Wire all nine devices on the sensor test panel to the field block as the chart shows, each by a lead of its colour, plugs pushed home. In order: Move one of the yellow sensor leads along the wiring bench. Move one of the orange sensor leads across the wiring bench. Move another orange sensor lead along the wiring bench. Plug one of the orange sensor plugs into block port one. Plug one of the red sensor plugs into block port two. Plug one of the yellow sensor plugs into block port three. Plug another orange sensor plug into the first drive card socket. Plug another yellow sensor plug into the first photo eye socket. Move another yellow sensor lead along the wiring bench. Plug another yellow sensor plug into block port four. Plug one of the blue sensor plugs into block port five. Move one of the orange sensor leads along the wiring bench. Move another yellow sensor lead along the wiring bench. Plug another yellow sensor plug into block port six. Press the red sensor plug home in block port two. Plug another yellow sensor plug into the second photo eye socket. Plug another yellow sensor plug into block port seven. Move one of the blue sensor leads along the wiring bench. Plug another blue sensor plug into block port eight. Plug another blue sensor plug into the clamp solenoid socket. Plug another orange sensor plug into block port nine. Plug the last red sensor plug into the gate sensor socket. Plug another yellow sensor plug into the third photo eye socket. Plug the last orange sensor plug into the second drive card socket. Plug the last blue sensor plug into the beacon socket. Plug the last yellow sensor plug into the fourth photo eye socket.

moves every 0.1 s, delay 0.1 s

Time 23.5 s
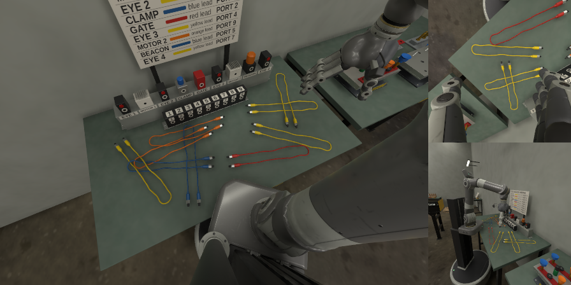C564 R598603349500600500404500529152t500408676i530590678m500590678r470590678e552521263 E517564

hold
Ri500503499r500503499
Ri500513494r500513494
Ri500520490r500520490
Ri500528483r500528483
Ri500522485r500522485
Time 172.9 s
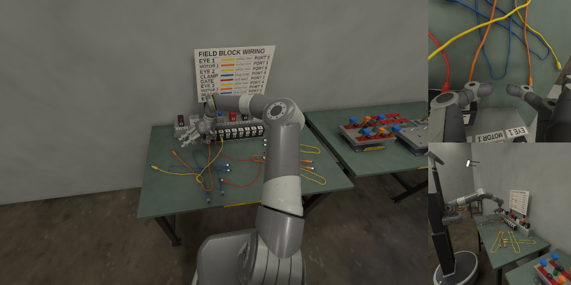C547 R473685419472595489414470459024t500475658i530625657m500523660r470620661e546585354 E492547

R442502494506490494500
R444502494506490494500r500503497
R449502494506490495500r500503497
R462502495505493496500r500503497
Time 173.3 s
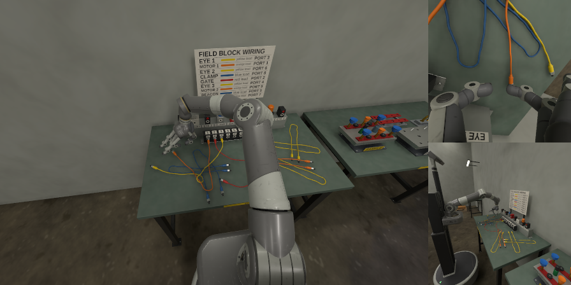C547 R448686417484598493420483443024t500475658i530625657m500523660r470618662e523587356 E492547

R476501498503496498500r500507494
R489500499502498500500
R497500500501499500500r500508493
R501499500r500503497
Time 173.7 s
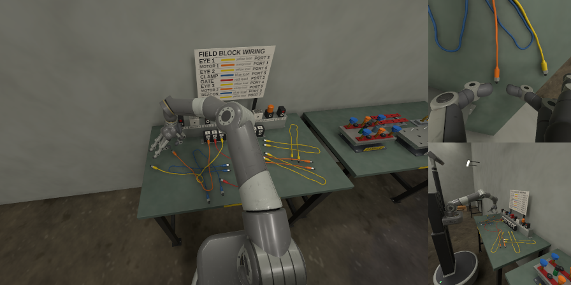C547 R438687416487599496423487438024t500475658i530625657m500523660r470623658e517588355 E492547

hold
R500500500
R500505500e503506503
R500512499e502509504
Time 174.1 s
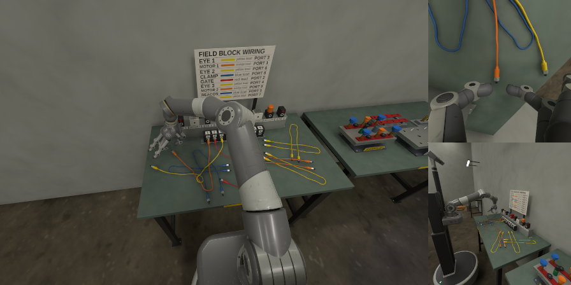C547 R439686416487599496423488438024t500475658i530625657m500523660r470625657e517588355 E492547

R501521499
R500527498
R500527498
R500524499
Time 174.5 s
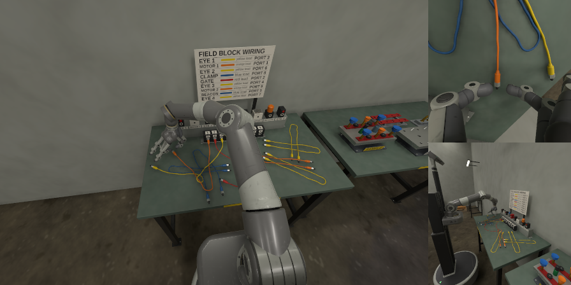C547 R439697415487599496423487438024t500475658i530625657m500523660r470625657e517594357 E492547

R500517500
R500512500
R501506500
R501503500
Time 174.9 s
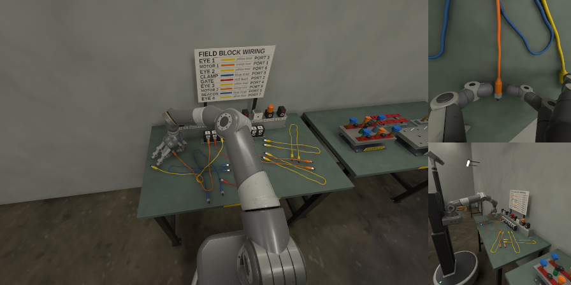C547 R439704415487599496423488438024t500475658i530625657m500523660r470625657e516597358 E492547

hold
R500502500
Rt500504501m500495500
hold
Rm500495500
